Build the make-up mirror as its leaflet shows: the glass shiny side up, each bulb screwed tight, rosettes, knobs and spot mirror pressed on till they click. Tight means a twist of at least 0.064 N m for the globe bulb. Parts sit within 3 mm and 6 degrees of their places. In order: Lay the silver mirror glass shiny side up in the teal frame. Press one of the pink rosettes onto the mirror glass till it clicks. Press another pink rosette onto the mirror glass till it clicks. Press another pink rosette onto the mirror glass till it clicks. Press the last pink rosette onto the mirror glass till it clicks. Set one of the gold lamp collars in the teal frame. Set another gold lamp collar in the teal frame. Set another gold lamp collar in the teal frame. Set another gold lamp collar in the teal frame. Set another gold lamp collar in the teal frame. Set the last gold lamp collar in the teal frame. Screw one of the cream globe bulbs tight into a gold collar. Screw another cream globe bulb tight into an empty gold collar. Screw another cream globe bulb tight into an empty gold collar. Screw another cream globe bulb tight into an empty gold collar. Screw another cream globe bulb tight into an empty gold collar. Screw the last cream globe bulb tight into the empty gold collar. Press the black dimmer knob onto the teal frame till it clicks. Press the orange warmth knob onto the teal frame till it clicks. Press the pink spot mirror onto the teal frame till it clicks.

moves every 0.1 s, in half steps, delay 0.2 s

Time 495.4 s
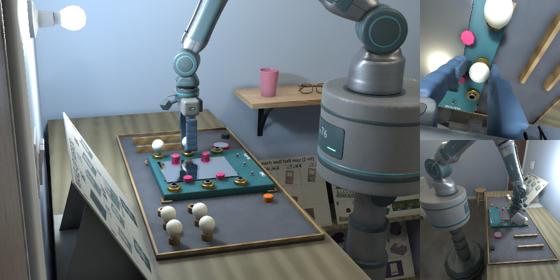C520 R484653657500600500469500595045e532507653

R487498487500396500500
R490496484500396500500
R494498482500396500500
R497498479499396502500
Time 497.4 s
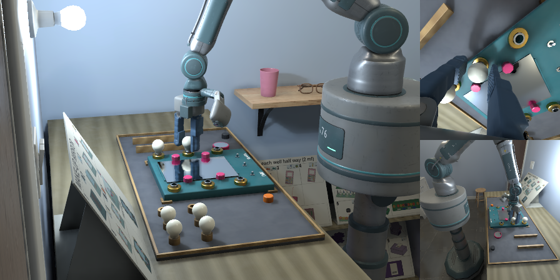C520 R490653650500600500583500444045e533504648

hold
hold
hold
R498496496500528500500
R496498492500556500500
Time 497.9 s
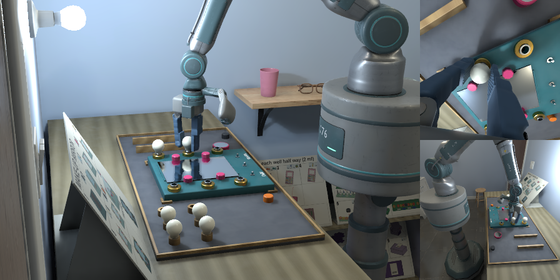C520 R489654651500600500590500456032e533504649

R492498491500580500500
R489498491500596500500
R488498493499604502500
R485498496499604502500
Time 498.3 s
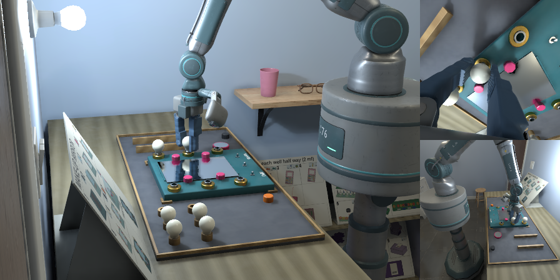C520 R488654650501600500568500426032e533505648

R486498499499604502500
R486498501499604502500
R485498506500604503500
R488498508500604503500
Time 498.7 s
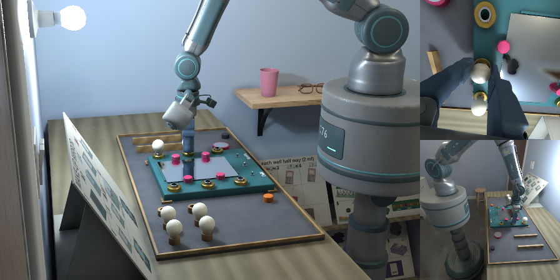C520 R485654648501600500496500400032e532506647

R490498512500604503500
R491498514500604500500
R494498516500604500500
R497498516502604501500
